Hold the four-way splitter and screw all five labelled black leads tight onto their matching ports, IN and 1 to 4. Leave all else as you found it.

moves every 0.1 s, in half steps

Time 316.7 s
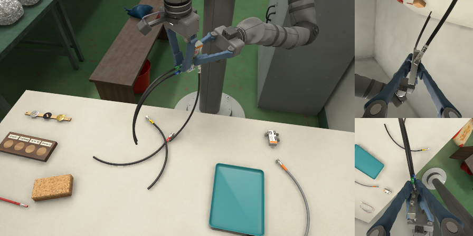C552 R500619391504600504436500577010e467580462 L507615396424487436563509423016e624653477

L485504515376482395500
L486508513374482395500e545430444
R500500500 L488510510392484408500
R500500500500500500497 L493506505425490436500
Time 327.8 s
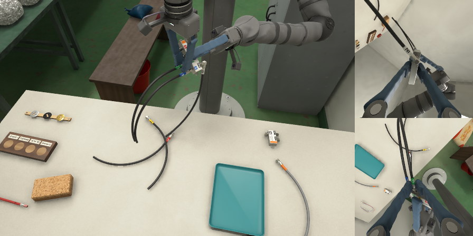C552 R501619391504600503435500576010e467580462 L504616398424488436548424457016e631641468

hold
L500498500
R499502502500500500511
hold
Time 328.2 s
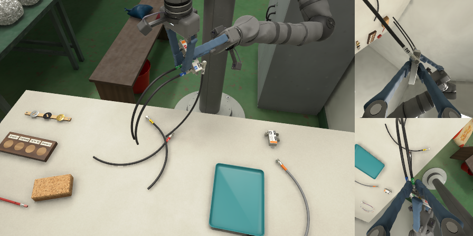C552 R501619391504600503435500576010e467580462 L504616398424488436548423457016e631641467

hold
R500502500
hold
L496496503497502501500
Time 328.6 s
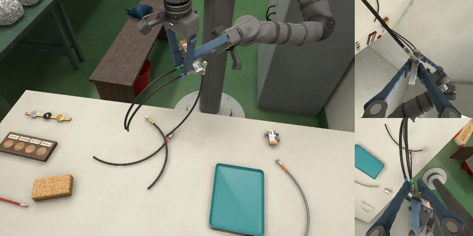C552 R500619391504600503435500576021e466580462 L505616398424488436548423457016e631641467

hold
hold
L498496504501502503500
L502492501528506528500
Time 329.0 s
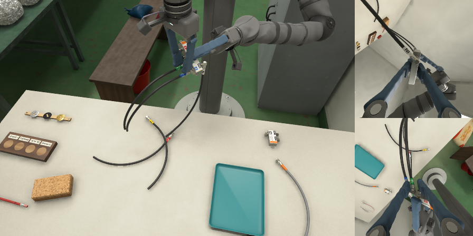C552 R500619391504600503436500576021e466580462 L504616398424488436548423457016e631641467

L505488496565512558500
L509488491597516586500
L511492488617520601500
L515498485626520605500
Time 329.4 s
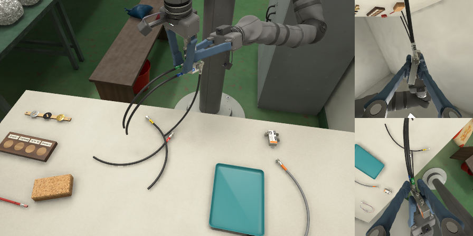C552 R501620391504600503435500576021e467580462 L506615397424487437564477427016e628647472

L515500485628520609500e460552547
L514504482628520609500e455550549
L513508484625518607500e450548549
L508508488596514584500e457540541
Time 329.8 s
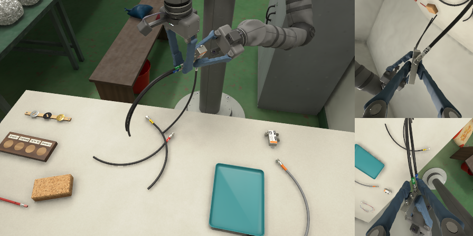C552 R501620391504600503435500576021e467580462 L508615394424488436546559434016e621655479

L505506494561510552500e470526527
Le484512514
L500498500511502510500
hold
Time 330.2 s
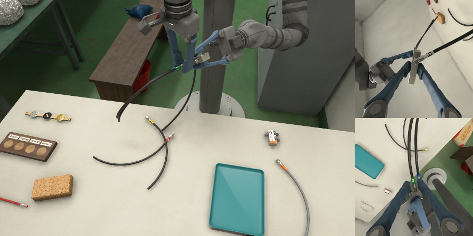C552 R501619391504600503435500576021e467580462 L508616394424488436534577446016e618658482

hold
hold
hold
hold
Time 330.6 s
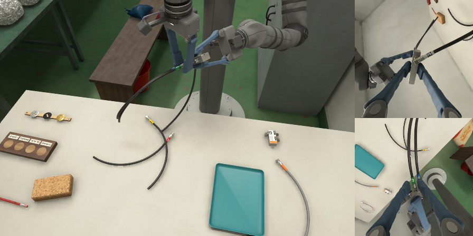C552 R501619391504600503435500576021e467580462 L508616394424488436534577446016e617658483

R500502500500500500486
hold
hold
hold
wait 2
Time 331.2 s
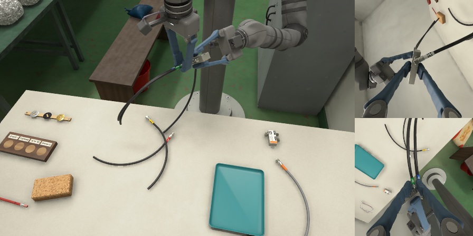C552 R500619391504600503435500576012e467580462 L508616394425488435534577446016e617658483

hold
R501502498500500500495
hold
hold
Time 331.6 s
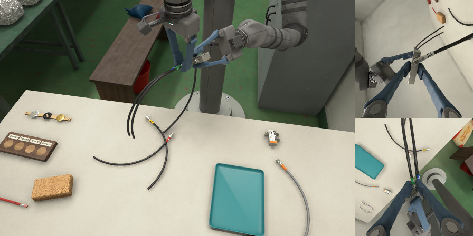C552 R500619391504600504435500576011e467580462 L508616393425488435534577446016e617658483

R500502500 L498498504485500490500
L496494507451494459500
R502502501499502497504 L492492512415488429500
L490492515390482407500
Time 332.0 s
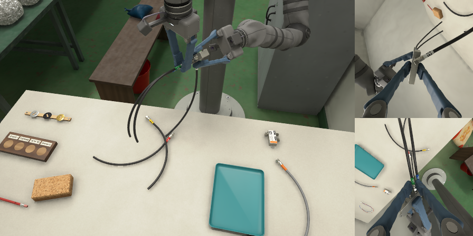C552 R500620391504600503435500576010e467580462 L508615394425488436546560435016e619657481

L489494517378482396500
R503500499500500500500 L486498518373480394500
L487504516372482391500e552434443
R500500500 L486508513371482393500e548430442
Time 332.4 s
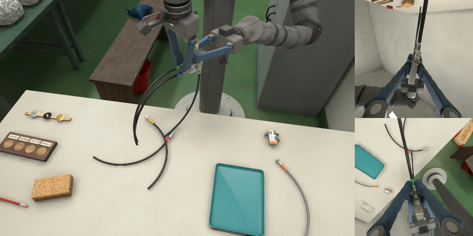C552 R500620391504600503436500577010e467580462 L506615397425487436566480427016e626650474

L489510512388486404500e544430446
L494508508422490433500e529450461
R500500500
hold
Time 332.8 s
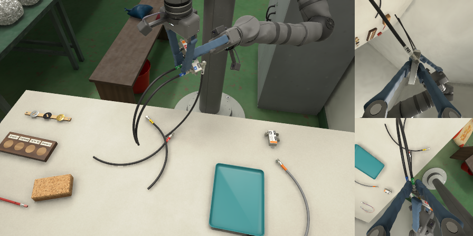C552 R501620391504600503436500577010e467580462 L504616398424488437549426455016e631641467

hold
L500498500496500498500
hold
hold
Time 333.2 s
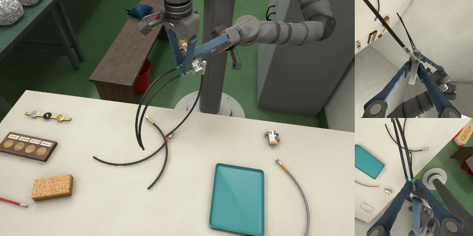C552 R501620391504600503436500577010e466581462 L504616398423488437547423457016e632640467

hold
R500500500502500501511
hold
hold
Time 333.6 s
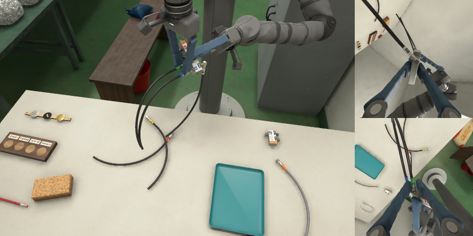C552 R500619391504600503436500577021e467580462 L505616398424489436547423457016e632640467

hold
hold
hold
L500496500500500504500
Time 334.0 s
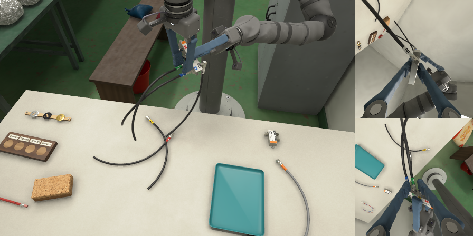C552 R501619391504600503436500577021e467580462 L504616398423489437547423457016e632640467

L502494496528504528500
L505490494565510558500
L510490489598516584500
R500502500 L512492486618518599500
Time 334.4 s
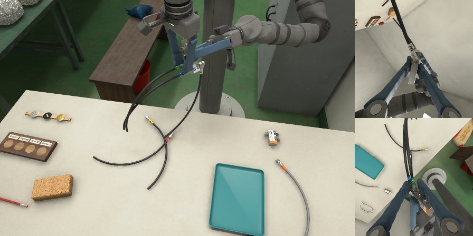C552 R501620391504600504436500577021e467580462 L505615397423488437561457434016e629645470

L515496485626520605500
L515500485626520608500
L515506485628518609500e451554551
L513508484625518607500e449550550
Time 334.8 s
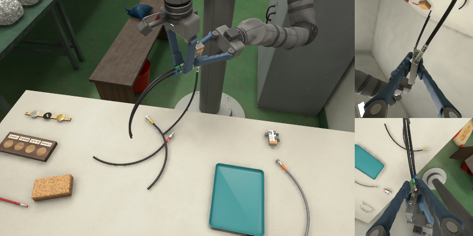C552 R501620391504600504436500577021e467580462 L507615395424488436554541427016e623653477

L508508488597514582500e457538539
L504506493561510552500
L502502496
hold
